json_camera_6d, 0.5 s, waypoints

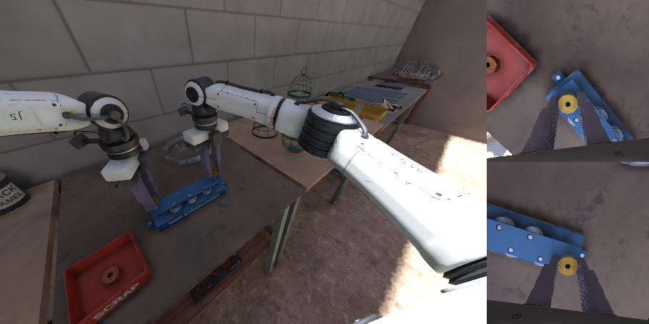R -105 30 559, 0 79 61, 65 -46 60, 29. L -258 109 458, 0 79 61, -16 -60 78, 30. Base. Camera 1307, 0 -79 -61
{"right": {"position": [-0.105, 0.030, 0.559], "rotation": [-0.761, -0.396, 0.514, 0.649, -0.464, 0.603], "gripper": 0.029}, "left": {"position": [-0.258, 0.109, 0.458], "rotation": [-0.987, 0.099, -0.129, -0.163, -0.604, 0.781], "gripper": 0.030}, "base": [0.000, 0.000, 0.000]}

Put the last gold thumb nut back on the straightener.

{"right": {"position": [-0.104, 0.039, 0.567], "rotation": [-0.760, -0.396, 0.515, 0.649, -0.464, 0.603], "gripper": 0.019}, "left": {"position": [-0.258, 0.119, 0.465], "rotation": [-0.987, 0.099, -0.129, -0.163, -0.603, 0.781], "gripper": 0.019}, "base": [0.000, 0.000, 0.000]}
